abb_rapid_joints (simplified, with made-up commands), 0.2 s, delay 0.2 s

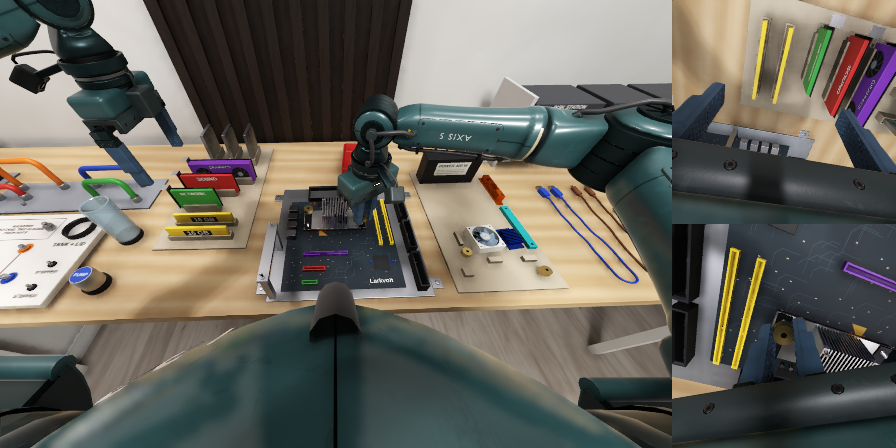R joints 91 25 -93 100 -89 87 -140, 439 -60 57, 0 0 -100, -56 83 1, 19. L joints 108 59 -92 96 101 -102 -50, 460 318 192, 0 0 -100, 100 3 0, 110. Torso joints 282. Base. Head 0 50. Camera 106 0 425, 64 0 -77, 0 -100 0
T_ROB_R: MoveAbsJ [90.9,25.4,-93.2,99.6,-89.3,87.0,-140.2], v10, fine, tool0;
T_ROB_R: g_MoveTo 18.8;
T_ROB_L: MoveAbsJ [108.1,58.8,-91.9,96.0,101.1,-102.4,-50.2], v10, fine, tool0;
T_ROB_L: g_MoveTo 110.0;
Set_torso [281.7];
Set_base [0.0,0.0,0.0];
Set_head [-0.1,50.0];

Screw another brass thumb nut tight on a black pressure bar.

T_ROB_R: MoveAbsJ [90.3,25.0,-93.8,99.3,-90.2,86.6,-140.0], v40, fine, tool0;
T_ROB_R: g_MoveTo 12.7;
Set_base [0.1,0.0,0.0];
